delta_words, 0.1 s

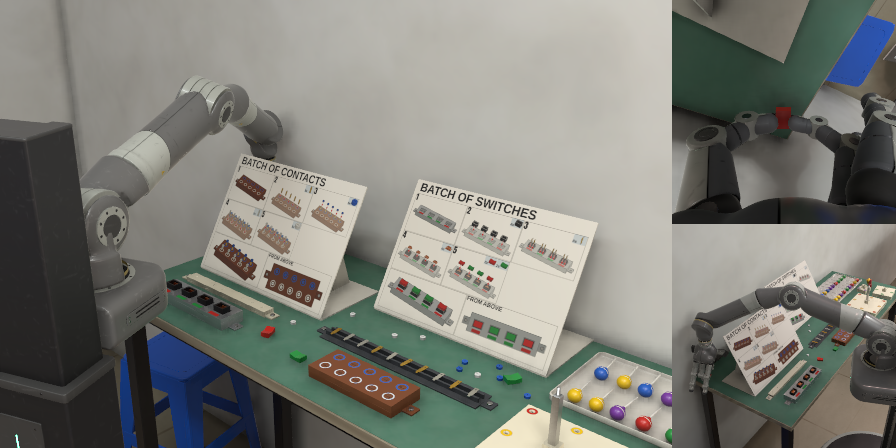R -191 729 1943, 1 100 7, -92 -2 39, 12, tips 0 -20 158, 30 106 171, 0 15 160, -30 110 169. Base. Camera 760, 0 35 94, 100 1 0

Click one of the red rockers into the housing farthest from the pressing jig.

R left 10 up 7 near 5 cw 11 tipright 1 close 12t500503499i500495503m500495498r500501499
